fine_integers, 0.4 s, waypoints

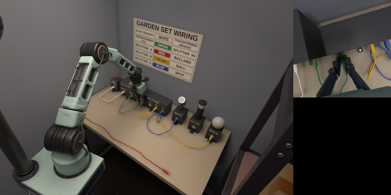R 661 -15 59, 25 -6 -97, -21 -98 1, 13. Base. Camera -257 -420 857, 74 29 -60, 40 -91 6
66080,-1476,5870,30659,-3282,3928,1262,0,0,0

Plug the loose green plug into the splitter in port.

67206,-1768,6145,30580,-3258,4374,0,5,0,1
